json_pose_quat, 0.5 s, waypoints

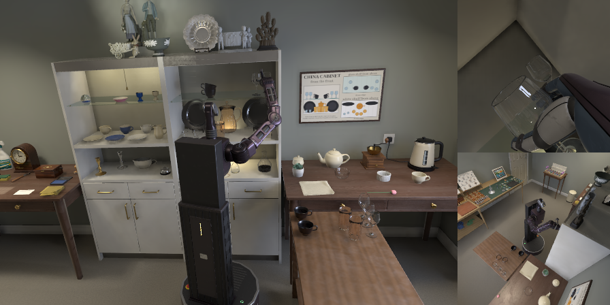R 634 -80 1488, 37 92 -12, 93 -38 0, 56, tips 13 6 106, 16 78 107, 3 73 106, -11 74 102, -23 74 92. Base. Camera -1465 -782 1790, 86 38 -35, 39 -92 -6
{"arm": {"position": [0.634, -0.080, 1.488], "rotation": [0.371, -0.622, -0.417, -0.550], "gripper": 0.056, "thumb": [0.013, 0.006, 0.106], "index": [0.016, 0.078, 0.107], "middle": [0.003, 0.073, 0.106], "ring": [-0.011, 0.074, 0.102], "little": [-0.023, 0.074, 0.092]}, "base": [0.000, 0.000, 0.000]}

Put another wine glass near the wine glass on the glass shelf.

{"arm": {"position": [0.683, -0.044, 1.469], "rotation": [0.365, -0.625, -0.417, -0.549], "gripper": 0.041, "thumb": [0.014, 0.033, 0.103], "index": [0.016, 0.067, 0.108], "middle": [0.004, 0.060, 0.104], "ring": [-0.011, 0.075, 0.102], "little": [-0.023, 0.076, 0.091]}}
